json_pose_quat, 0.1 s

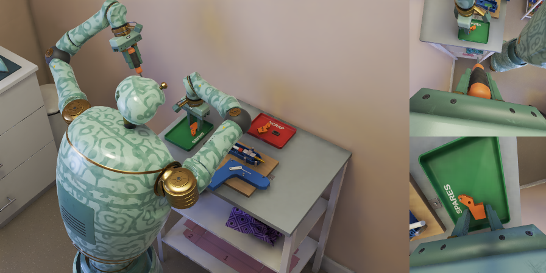R 529 65 21, 0 0 -100, -1 100 0, 37. L 448 293 256, 0 -43 -90, -100 0 0, 31. Base. Camera -623 -1019 1514, 53 48 -70, 67 -75 0
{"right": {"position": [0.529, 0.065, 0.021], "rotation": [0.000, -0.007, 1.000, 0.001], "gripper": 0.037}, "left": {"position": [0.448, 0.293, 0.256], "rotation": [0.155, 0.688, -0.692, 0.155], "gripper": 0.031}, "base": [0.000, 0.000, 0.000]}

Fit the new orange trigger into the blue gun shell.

{"left": {"position": [0.448, 0.293, 0.257], "gripper": 0.000}}
